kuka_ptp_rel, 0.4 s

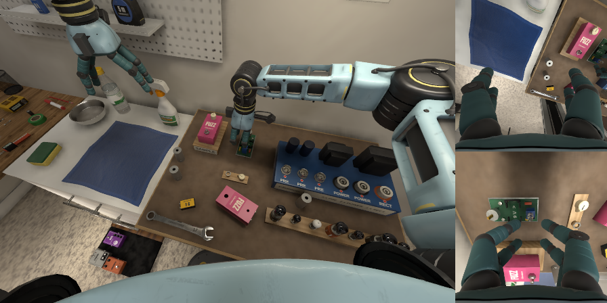R joints 95 27 -104 91 -85 78 83, 492 -85 88, 0 0 -100, -94 35 0, 30, tips 19 -23 131, 19 23 131, -19 23 131, -19 -24 131. L joints 123 39 -109 80 -66 97 -52, 523 225 295, 0 0 -100, 0 -100 0, 112, tips 19 66 131, 19 -66 131, -19 -66 131, -19 66 131. Torso joints 644. Base. Camera 125 -6 551, 56 -5 -83, -9 -100 0

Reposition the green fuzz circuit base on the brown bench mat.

R: PTP_REL {A1 -3.59, A2 -1.12, A3 -2.03, A4 -1.82, A5 -2.78, A6 -3.66, A7 -0.01}
R: GRIP(30.6)
L: PTP_REL {A1 0.05, A2 0.07, A3 0.01, A4 0.12, A5 0.00, A6 0.00, A7 0.06}
